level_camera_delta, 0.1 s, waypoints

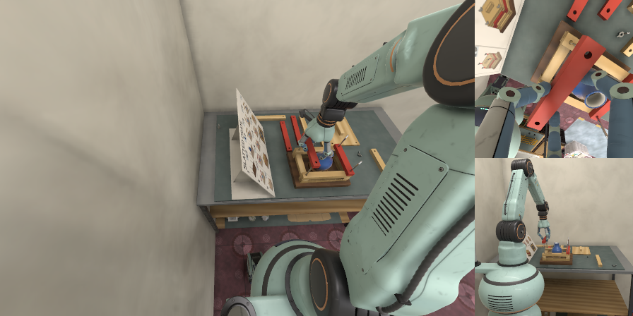R 286 542 393, 2 100 0, 100 -2 5, 56, tips 0 -13 146, 40 25 147, -41 25 147. Base. Camera 737, 0 84 54, 100 0 0

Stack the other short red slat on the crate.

R500561501500500500484t500506497i500496500m499496500 B500500500
